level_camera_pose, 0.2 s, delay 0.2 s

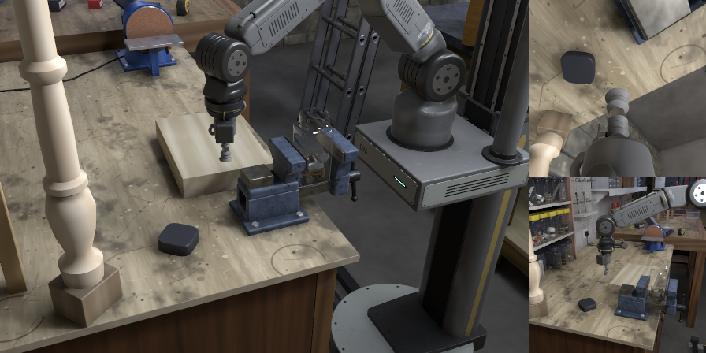R -64 545 941, 0 100 0, 100 0 5, 40. Camera 722, 1 53 85, 100 -2 0
R484636485500600500600500505040

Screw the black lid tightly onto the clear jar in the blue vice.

R471647481500600500594500535040
